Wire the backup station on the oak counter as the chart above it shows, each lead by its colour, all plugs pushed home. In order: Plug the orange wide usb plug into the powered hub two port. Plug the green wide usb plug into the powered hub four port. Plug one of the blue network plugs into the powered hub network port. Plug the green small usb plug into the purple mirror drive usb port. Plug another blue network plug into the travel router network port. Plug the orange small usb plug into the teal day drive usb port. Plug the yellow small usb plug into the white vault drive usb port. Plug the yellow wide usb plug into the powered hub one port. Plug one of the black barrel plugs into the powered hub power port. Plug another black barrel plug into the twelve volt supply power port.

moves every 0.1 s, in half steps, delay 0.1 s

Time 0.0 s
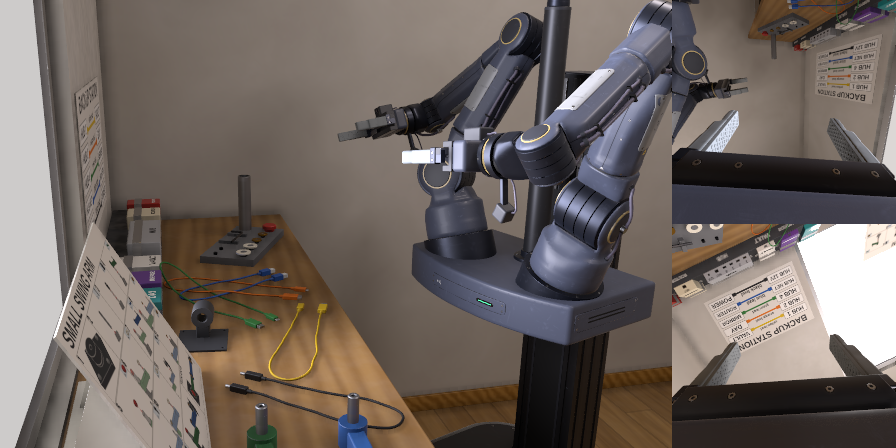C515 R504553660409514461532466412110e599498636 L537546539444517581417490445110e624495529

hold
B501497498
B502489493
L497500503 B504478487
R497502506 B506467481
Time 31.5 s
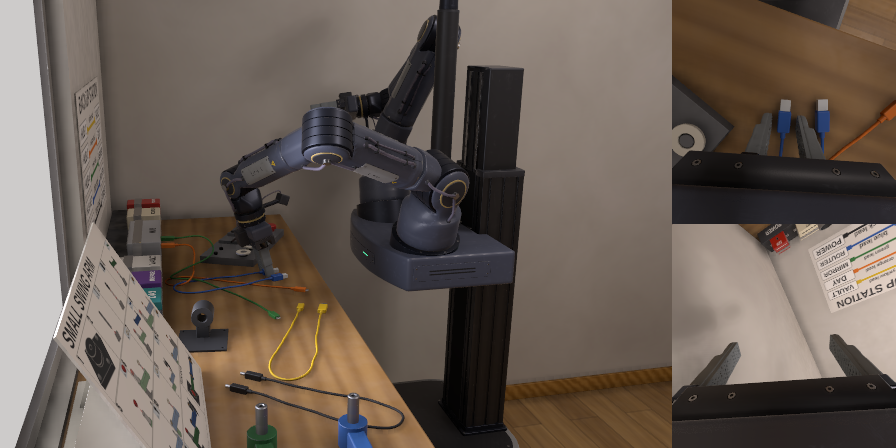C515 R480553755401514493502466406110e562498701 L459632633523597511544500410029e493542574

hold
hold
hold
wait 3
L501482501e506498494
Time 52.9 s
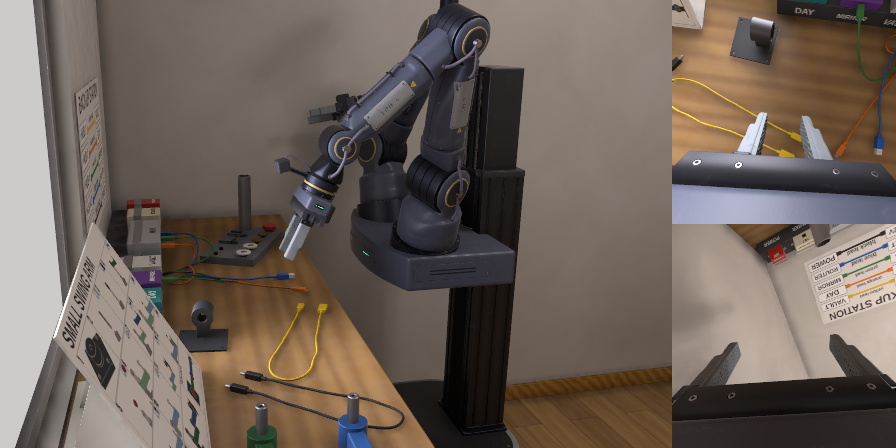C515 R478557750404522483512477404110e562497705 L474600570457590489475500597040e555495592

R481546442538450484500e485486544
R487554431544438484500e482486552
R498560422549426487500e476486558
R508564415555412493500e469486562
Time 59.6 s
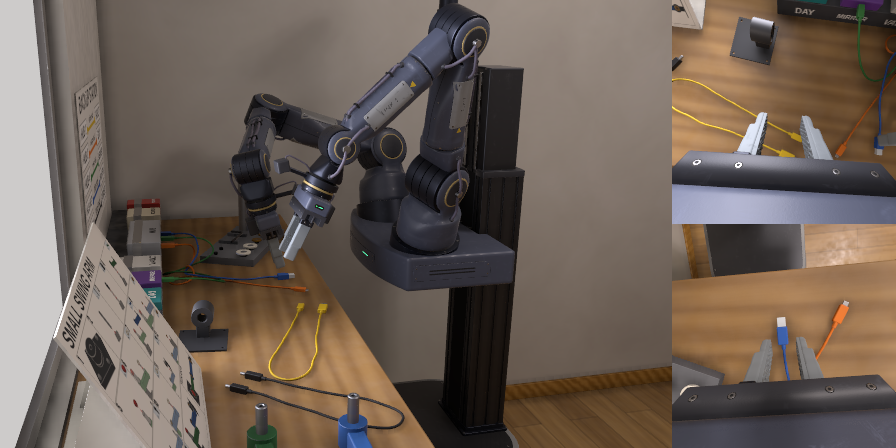C515 R467624624526596506524500403029e453548697 L474600569458590489475500597040e555495592

R506526506
R504522504
R503516503
R503512503
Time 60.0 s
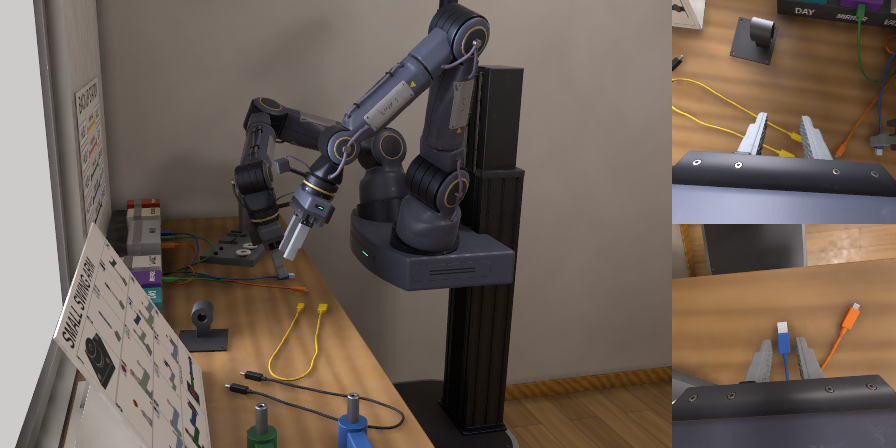C515 R468631625525596506524500403029e453550696 L474600569458590489475500597040e555495592

R503508503
R501504501
hold
R501502501500500500479
hold
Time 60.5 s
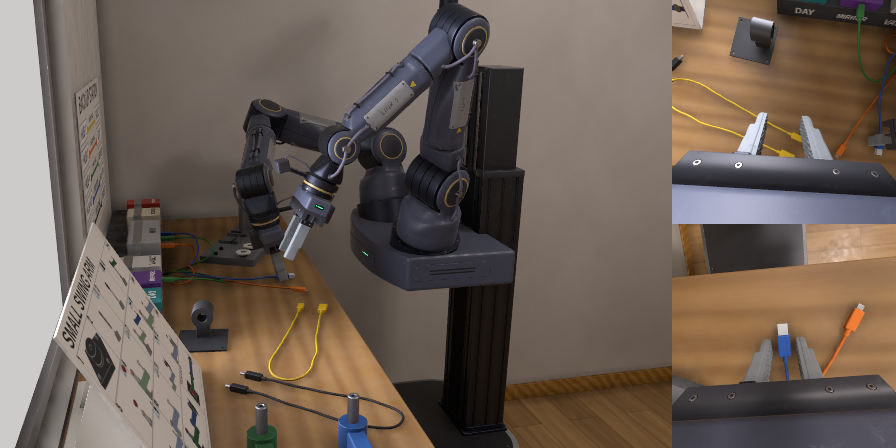C515 R468632625525597506524500403029e453551696 L474600569458590489475500597040e555495592

hold
hold
hold
hold
hold
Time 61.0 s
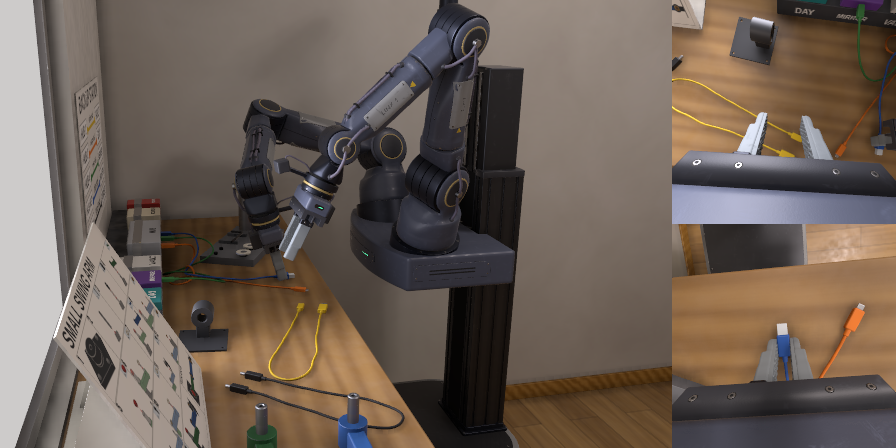C515 R468632625525596506523500403014e453551696 L474600569458590489475500597040e555495592

hold
R506486503
R504466507
R489442514500506500500
R469426523500516500500
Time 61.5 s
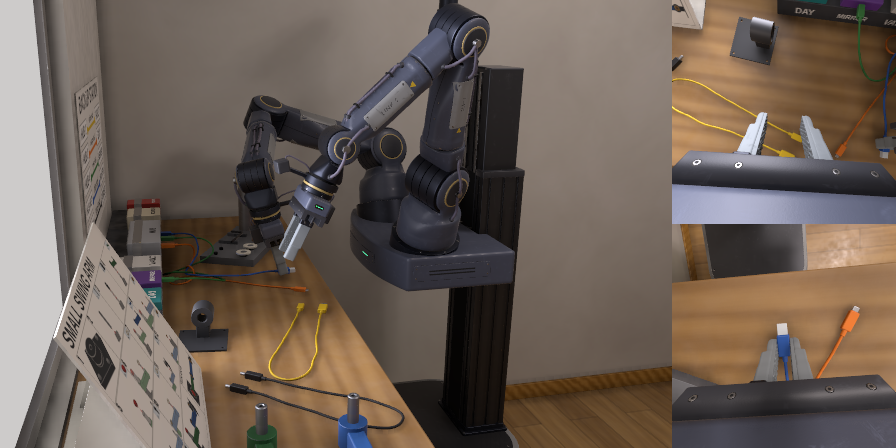C515 R467625627525597506522500402014e453547699 L474600569458590489475500597040e555495592

R451422527500532500500e500466548
R441428529500544500500
R441440529500554500500
R445450527500558500500
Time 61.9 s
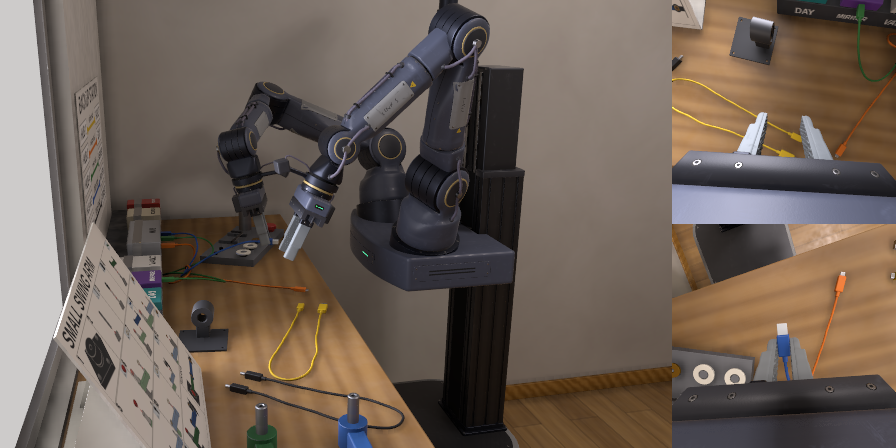C515 R457611632526597499496500400014e453541707 L474600569458590489475500597040e555495592

R449460528500558500500
R446462534500562500500
R448468536500560500500
R449474540500558500500
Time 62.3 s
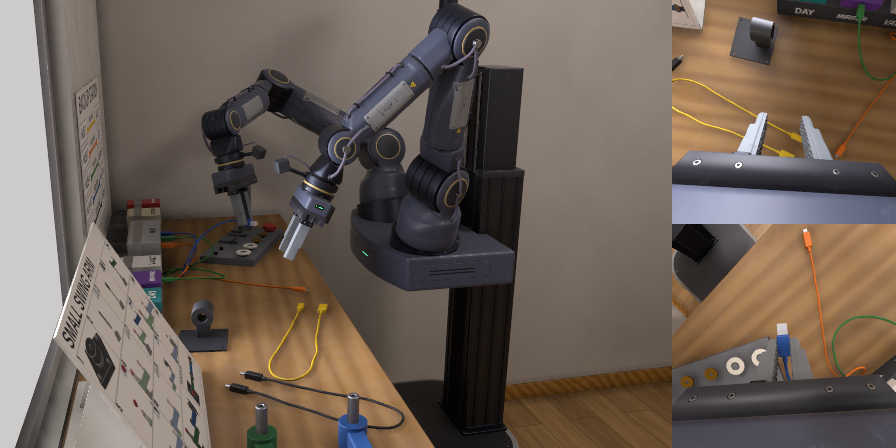C515 R443602639522596486447500415014e456532720 L474600569458590489475500597040e555495592

R451480544500560500500
R454484547500560500500e513482547
R452490551500560500500
R455494551500558500500
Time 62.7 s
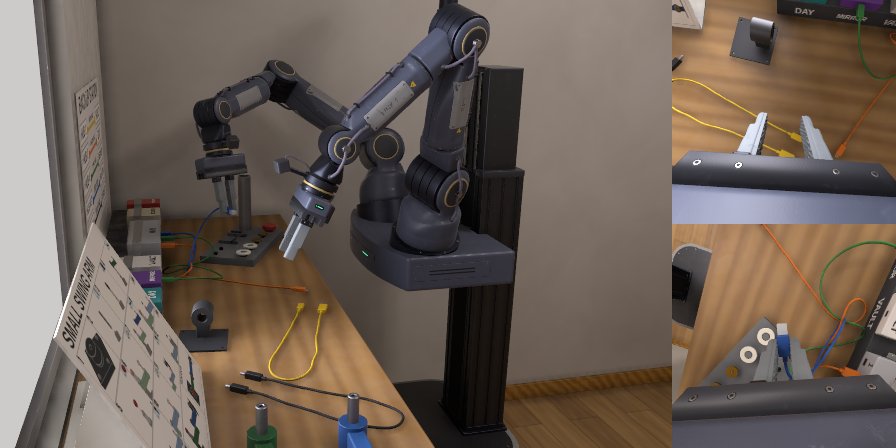C515 R434599648515596478418500443014e459528728 L474600569458590489475500597040e555495592

R456498552500560500500
R458502554501560501500
R458504557500560500500
R461506557500558500500
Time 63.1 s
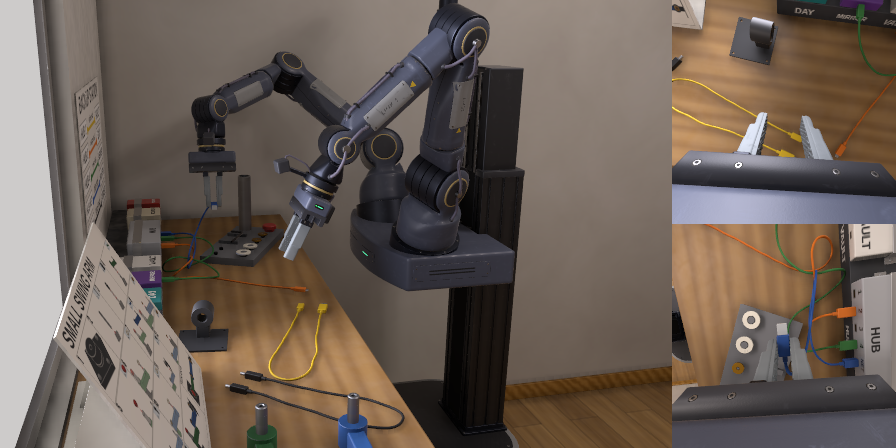C515 R423599661503596474400500491014e465522738 L474600570458590489475500597040e555495592

R459506558500560500500
R459506558500560500500
R459506558501560501500
R461506557501560501500
